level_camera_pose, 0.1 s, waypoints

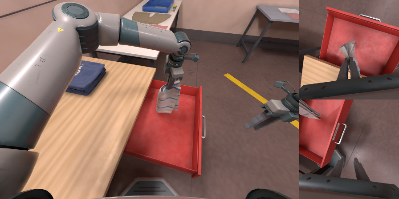R 481 521 266, -20 98 0, 98 20 -1, 39. L 110 479 496, -2 99 13, 18 13 -97, 8. Base. Head 0 50. Camera 1434, 0 77 64, 100 0 0
R620630317480598500598520499039 L527620374498599513518513403008 B500500500 E500500

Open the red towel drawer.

R620630317479598501598522499039 L532621388501598520498520402004 E501500
